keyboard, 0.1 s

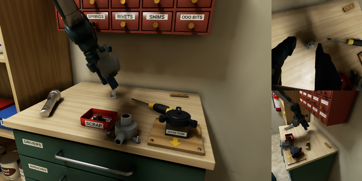R -87 220 672, 44 87 24, 58 -7 -81, 60. Camera 284, 1 34 94, 100 -3 0

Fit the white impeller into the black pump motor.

-
